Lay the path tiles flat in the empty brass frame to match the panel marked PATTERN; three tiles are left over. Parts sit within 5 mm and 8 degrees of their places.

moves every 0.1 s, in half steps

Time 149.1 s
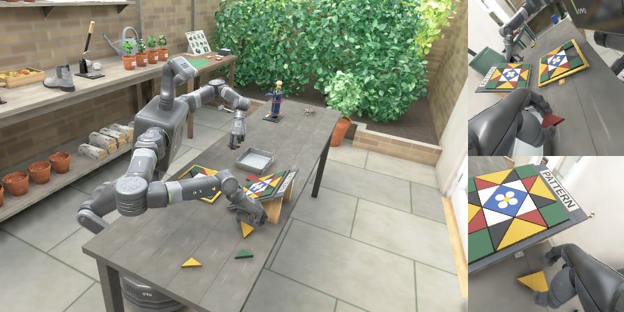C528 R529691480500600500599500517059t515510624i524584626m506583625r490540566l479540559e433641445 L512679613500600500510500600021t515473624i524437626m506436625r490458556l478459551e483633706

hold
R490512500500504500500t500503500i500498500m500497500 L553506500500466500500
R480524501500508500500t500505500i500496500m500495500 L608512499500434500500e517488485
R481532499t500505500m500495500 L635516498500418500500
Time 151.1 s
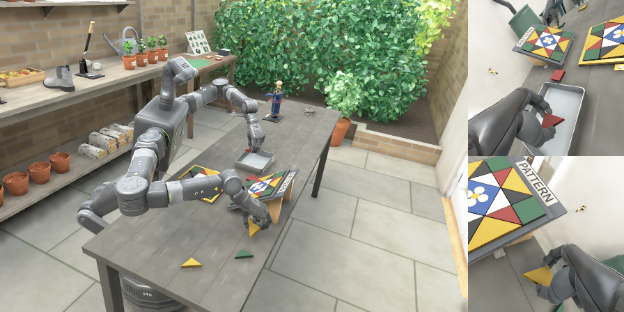C528 R534685469500600500600500505036t515522624i524569626m506578625r490540560l479540555e434641445 L537682613500600500459500591022t515474624i524438626m506437625r490457556l478459551e489630702

R561480411500520500500
R555502417498520499500r500501497l500501498
R546516430498518499500
R534522448498514499500
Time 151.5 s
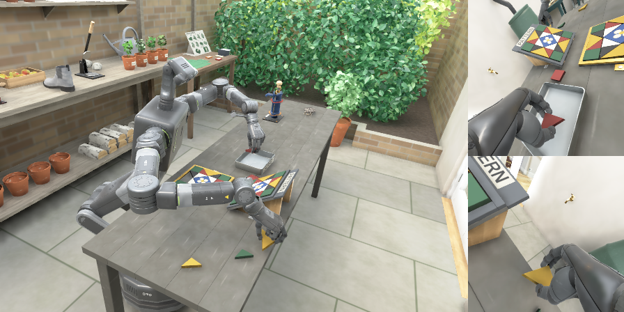C528 R545686454499600500600501493036t515522624i524569625m506577625r491541557l479541553e442639446 L537682613500600500459500591022t515474624i524438626m506437625r490457556l478459551e489630702

R523518467498508499500r499501499l500501498
R510510485
hold
Rt502515497r500502499
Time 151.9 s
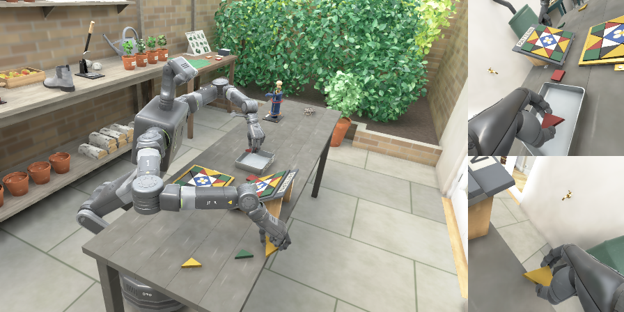C528 R547688451500600500600500491036t515522624i524569625m506577625r490541556l478542551e445640447 L537682613500600500459500591022t515474624i524438626m506437625r490457556l478459551e489630702

hold
hold
B498501499
B493506495
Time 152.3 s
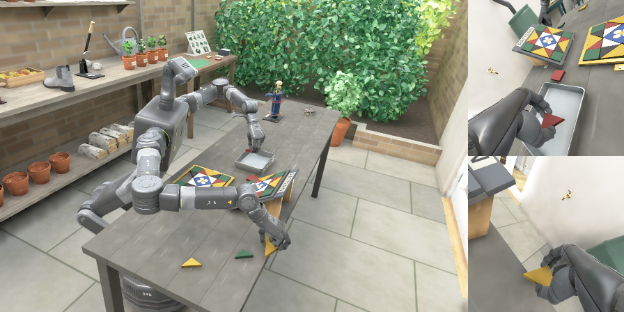C528 R547689451500600500600500490036t515522624i524569625m506577625r490543556l478542551e444640447 L537682612500600500459500591022t515474624i524438626m506437625r490457556l478459551e488630702

B486513489
B479520482
B471526476
R497494505 B465532471
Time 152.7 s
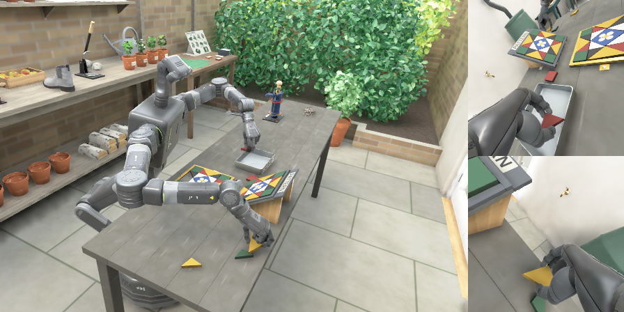C528 R530688454500600500599500485036t515522624i524569625m506577625r490543556l478542551e430640454 L530682616500600500464500593022t515474624i524438626m506437625r490457556l478459551e486630707

B459538467
B456541464
B452545461
B449548458
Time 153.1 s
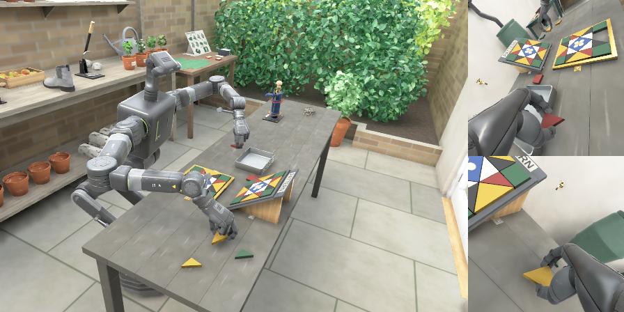C528 R499689462500600500597500474036t515522624i524569625m506577625r490543556l478542551e401640472 L516682623500600500474500597022t515474624i524438626m506437625r490457556l478459551e483630718

B448549457
B448549457
Lt500485497i499508498 B449548457
B451546459
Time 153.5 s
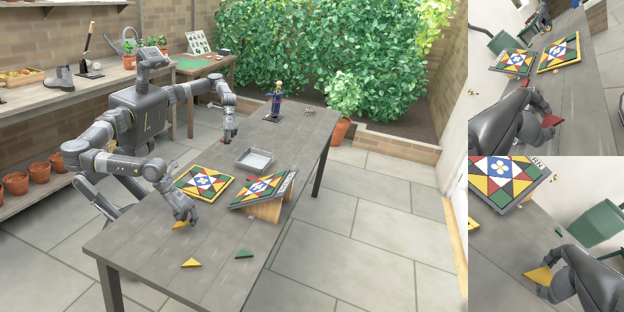C528 R464688476500600500593500463036t515522624i524569625m506577625r490543556l478542551e369640498 L501682634500600500486500599022t514474624i524438626m506437625r490457556l478459551e480630732

B453544461
B457540465
B462535469
B468530473
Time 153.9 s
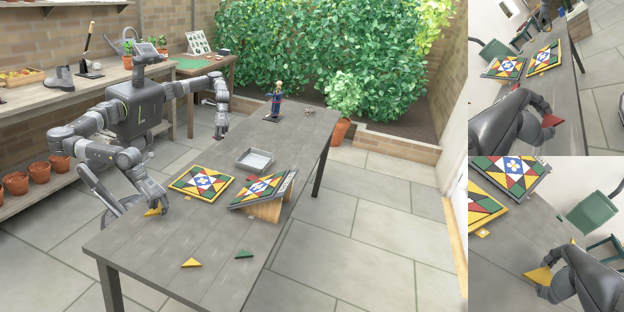C528 R438688491500600500589500454036t515522624i524569625m506577625r490543556l478542551e344640523 L490681644500600500496500600021t514474624i524438626m506437625r490457556l478459551e479630743

B475523479
B481517485
B488510491
Lt502485496
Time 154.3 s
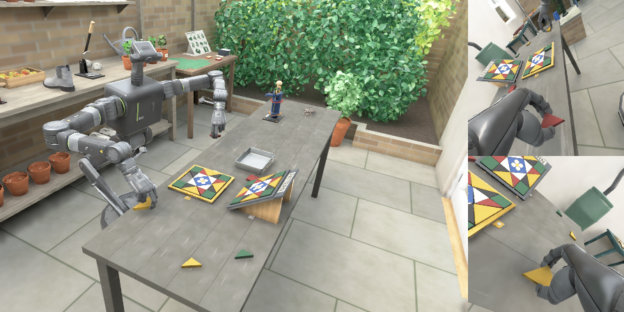C528 R428688497500600499587500450036t515522624i524569625m506577625r490543556l478542551e333640535 L486681648500600500500500600021t514474624i524438626m506437625r490457556l478459551e479630749

hold
hold
hold
hold
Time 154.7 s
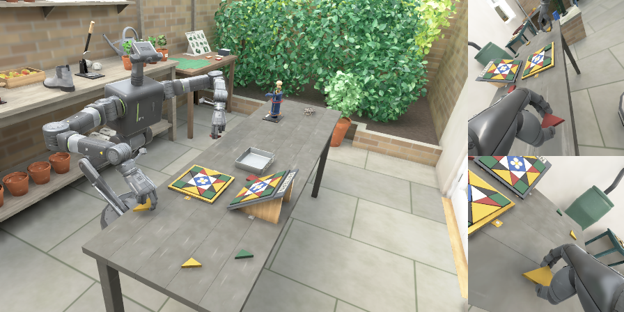C528 R428689496500600500587500450036t515522624i524569625m506577625r490543556l478542551e333640535 L486682647500600500500500600021t514474624i524438626m506437625r490457556l478459551e479630749

hold
hold
hold
L496500485500498500500
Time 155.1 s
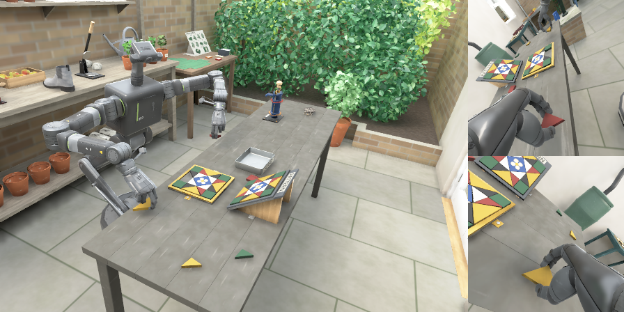C528 R428688496500600500587500450036t515522624i524569625m506577625r490543556l478542551e333640535 L486682647500600500500500600021t514474624i524438626m506437625r490457556l478459551e479630749

L486500464500496500500
L475502424500492500500
L466506391500488500500t503485496e535476390
L461508371500486500500e532468366
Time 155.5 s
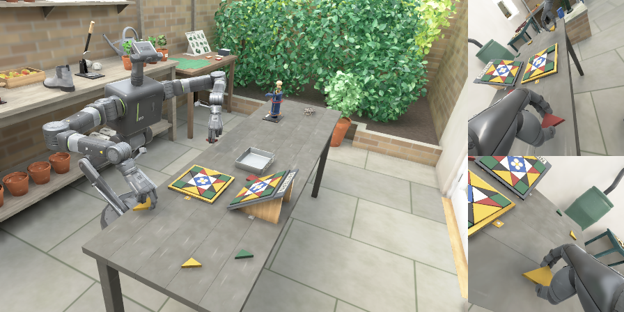C528 R428688496500600500587500450036t515522624i524569625m506577625r490543556l478542551e333640535 L482683632500600500494500600021t515474624i524438626m506437625r490457556l478459551e484628737

L460506365500484500500
L459502367498484499500
L457500368498484499500
L459498367498484499500e488488356
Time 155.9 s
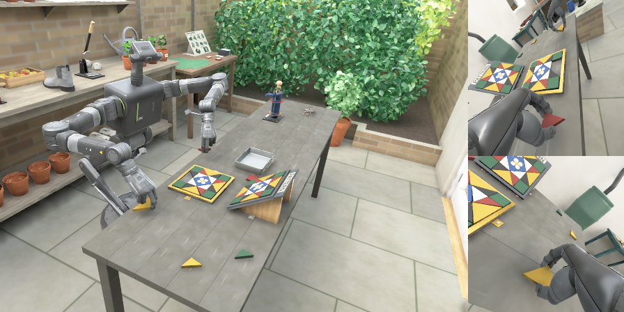C528 R428688496500600500587500450036t515522624i524569625m506577625r490543556l478542551e333640535 L474684606500600501484499599021t515474624i524438626m506437625r490457556l478459551e487624710

L458496364498484499500e475486354
L460498365498484499500e464494356
L460494368497484498500e455504364
L459496369492484497500e448510374
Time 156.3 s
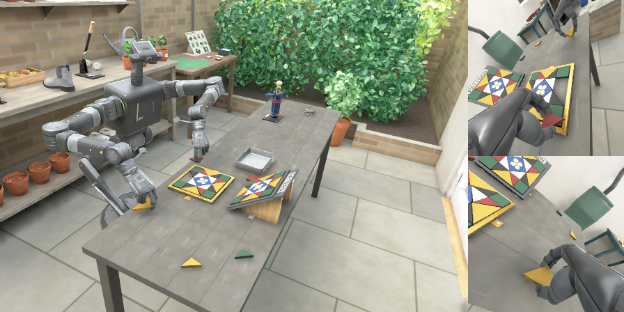C528 R428688496500600500587500450036t515522624i524569625m506577625r490543556l478542551e333640535 L467684580500600500474500597021t515474624i524438626m506437625r490457556l478459551e481623683

L458498371485484494500e443514385
L463508385474486492500e453534409
L467516400466488489500e467566431
L477524431463492487500e487584462
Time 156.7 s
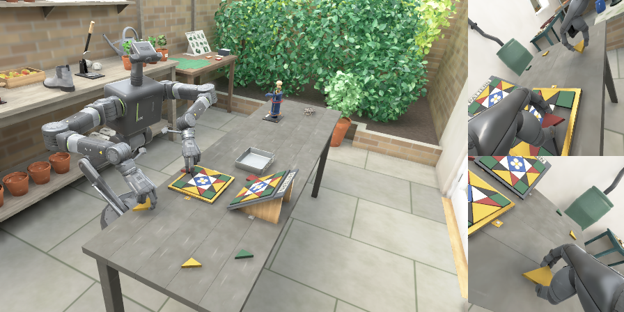C528 R428688496500600500587500450036t515522624i524569625m506577625r490543556l478542551e333640535 L460686557506599485466516593021t515474624i524438626m506437625r490457556l478459551e473629664

L485520458463494487500e499582484
L493512483474496492500e504554498
Le501526498
hold
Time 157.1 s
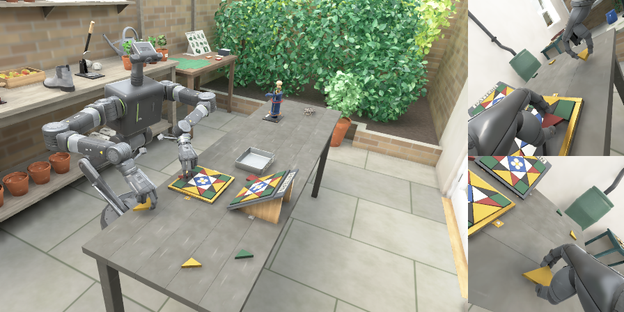C528 R428688496500600500587500450036t515522624i524569625m506577625r490543556l478542551e333640535 L459689553511595471465531589021t515474624i524438626m506437625r490457556l478459551e473639663

hold
hold
hold
L501502503495502497500
L501508503491504496500e505534506
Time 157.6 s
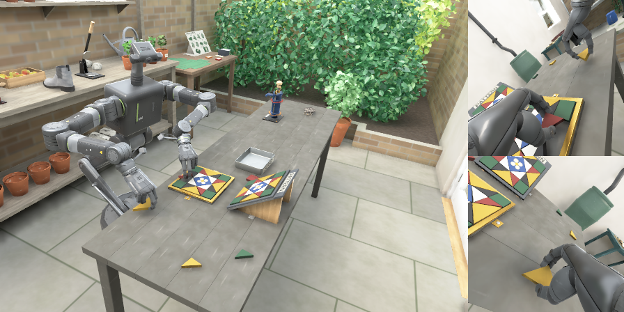C528 R428688496500600500587500450036t515522624i524569625m506577625r490543556l478542551e333640535 L459689552512595470466533588021t515474624i524438626m506437625r490457556l478459551e473640663

L501518503t501485496m500506498e504546508
L501522503e501546503
L500516500498502499500e497532498
L498508499e497524498
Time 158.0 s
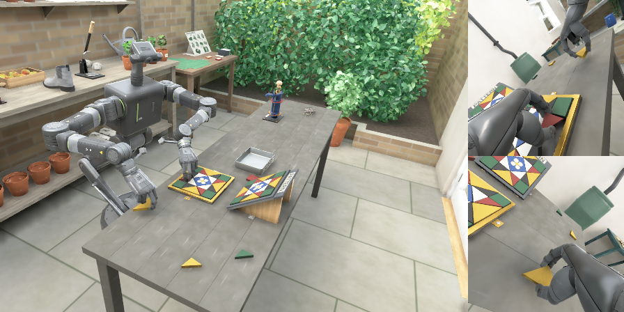C528 R428688496500600500587500450036t515522624i524569625m506577625r490543556l478542551e333640535 L459693552512594467468535588021t515474624i524438626m506436625r490457556l478459551e474648664

L500500500
hold
hold
L500502500t501489497i499507498m500505498
L499504502t500496499i500502499m500502499e495518497
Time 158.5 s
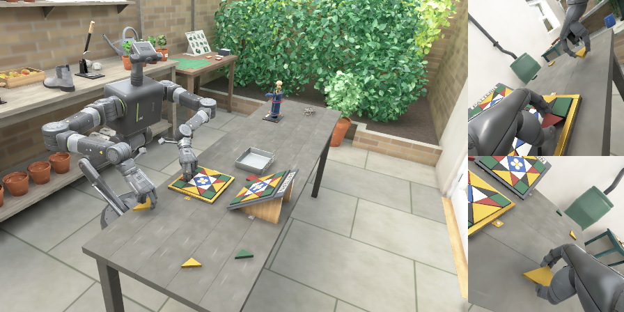C528 R428688496500600500587500450036t515522624i524569625m506577625r490543556l478542551e333640535 L459693552512594467468535588021t515474624i524437626m506436625r490457556l478459551e474649664

Lt500501500i500499500m500499500e495520497
R501494506 L499504502i500499500m500499500
R507480517 L499496502t500503500i499499500m500499500
R518464537500498500500 L501488503502500501500t500504501i499498500m500498500e498504496
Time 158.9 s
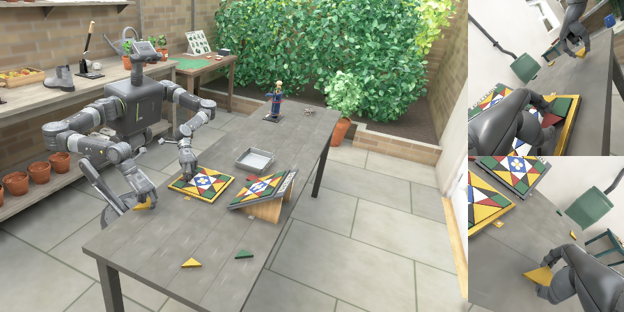C528 R428688497500600500587500450036t515522624i524569625m506577625r490543556l478542551e333640535 L459693552512594467468535588024t515474624i525435626m506434626r490457556l478459551e473651664

R536468574 L510472514515498506500t500507500i499494499m500495499r500501501l500501501e499480494
R552480607500496500500 L523460530529498511500t501505500i500493499r500501502l501502503e502454497
R563494626500496500500 L543462564537496513500t501501500i500496500m500497500r500502506l500502505e516442519
R565496630500494500500 L559478594539494515500t500498500i500499500r500501504e531456543
